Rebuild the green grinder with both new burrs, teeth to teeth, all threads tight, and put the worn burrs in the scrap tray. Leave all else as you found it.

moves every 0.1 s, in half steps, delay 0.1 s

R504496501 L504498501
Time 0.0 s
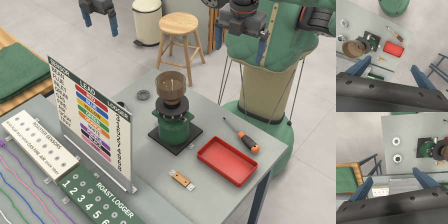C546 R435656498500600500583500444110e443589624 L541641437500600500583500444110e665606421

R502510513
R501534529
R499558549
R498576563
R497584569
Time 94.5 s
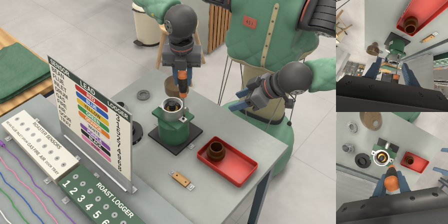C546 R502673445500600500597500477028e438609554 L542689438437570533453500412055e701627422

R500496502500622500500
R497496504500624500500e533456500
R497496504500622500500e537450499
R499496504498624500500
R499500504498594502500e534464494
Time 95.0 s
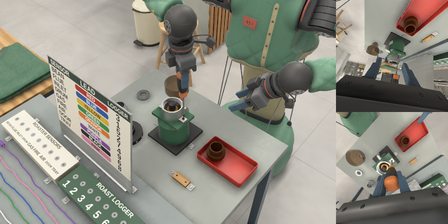C546 R502673445500600501524501403028e447595557 L542688438437570533453500412055e701627422

R499504504500542500500
R499506504500482500500
R500506502500428500500e473544479
R498504502500396500500
R500506502500386500500e464562475
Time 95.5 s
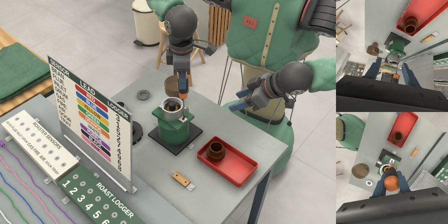C546 R502674445500600500505500400028e448593558 L542689438437570533453500412055e701627422

R500506502500386498500
R504504503500384498500e468560478
R502504502500384498500
R501504504500384498500e472558478
R501504504501384496500e473556481
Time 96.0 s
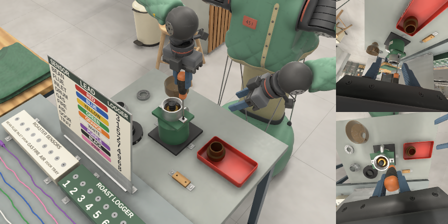C546 R502675445498600500587502451028e440606554 L542688438437570533453500412055e701627422

R501504504501384496500
R502502502500386498500e480556478
R502502502500386498500e483550481
R501502504500386498500
R501502504500386498500e483550481
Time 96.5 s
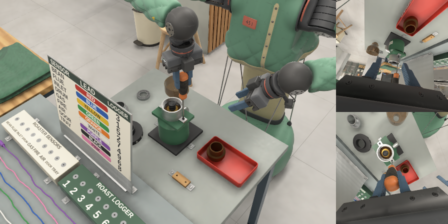C546 R502675445499600500586501551028e435617552 L542689438437570533453500412055e701628422

R501502504500386498500
R501502504500384498500e487548481
R501502504500382498500
R499502504500386498500e489544484
R499502504500384498500
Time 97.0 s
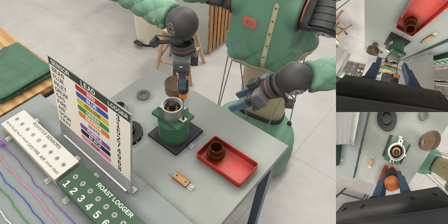C546 R502675445499600500501500600028e431627549 L542689438437570533453500412055e701628422

R499502504500386498500e491542484
R501502504500384498500
R501502504500386498500e493542484
R499502504500412498500
R499502504498454498500
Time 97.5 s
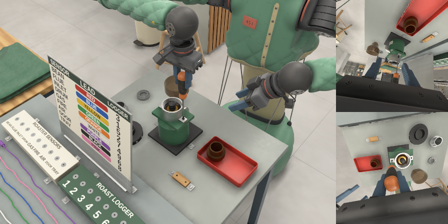C546 R502675445499600500416499554028e429636546 L542689438437570533453500412055e701627422

hold
hold
R502498502
R502480502
R502456502500504498500e509484494
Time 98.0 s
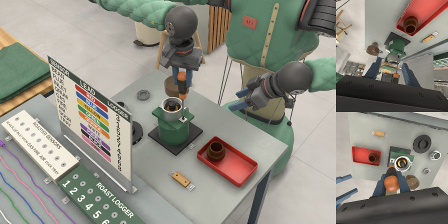C546 R502675446499600500407499536028e428638546 L542689438437570533453500412055e701627422

R499434504500522498500e513468498
R499432506500544500500e514462499
R496446509500574500500e511464504
R492464511500598500500e508466512
R485476513500610500500e506464520
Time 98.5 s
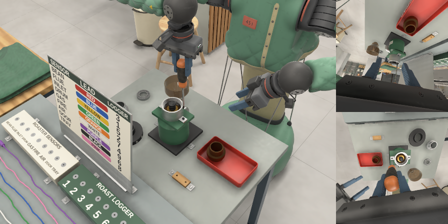C546 R502662446500600500421500562028e431629548 L542688438437570533453500412055e701627422

R483482517500612500500e506464523
R480486519500612502500e503468525
R480488521500614500500e503468525
R480490521500612500500e503470525
R480492521500612500500e505470525
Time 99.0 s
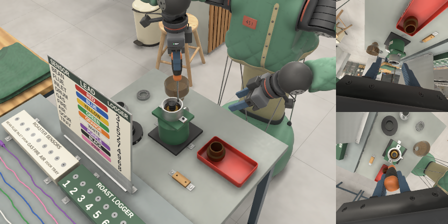C546 R498658450500600500511500599028e432618557 L542688438437570533453500412055e701627422

R482494521500612500500e508472524
R480494521500612500500e507470526
R480496521500610500500e508472524
R480496521500612500500e510470524
R480498521500614500500e510470524
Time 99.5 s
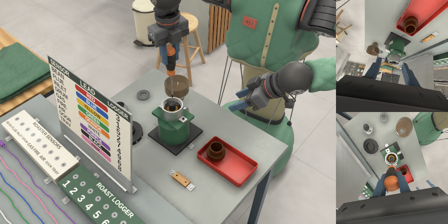C546 R493657454500600500590500544028e433609566 L542688438437570533453500412055e701627422

R480496521500612500500e512470523
R480498521500612500500e512470523
R480502521500614500500e514470523
R480504521500614500500e516468521
R482506521500614500500e519468520
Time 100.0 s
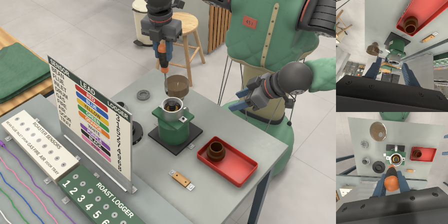C546 R487658459500600500584500447028e437600575 L542688438437570533453500412055e701627422

R482508519500612500500e521468516
R485512515500612500500e522468510
R490516512500608500500e524468502
R494522509500598502500
R497532506500560502500e501504486
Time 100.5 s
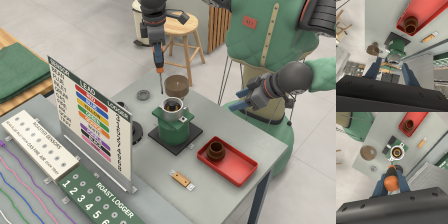C546 R483661463500600500499500400028e442590582 L542688438437570533453500412055e701627422

R497536504500524500500e475536479
R497526504e473538481
hold
hold
hold
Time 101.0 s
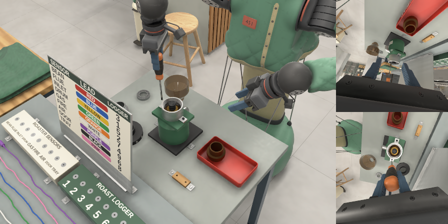C546 R483669463500600500472500404028e440593581 L542689438437571533453500412055e701627422

hold
hold
R498512502500450500500
R496524501500404500500e466556475
R496528501500398500500e466556475
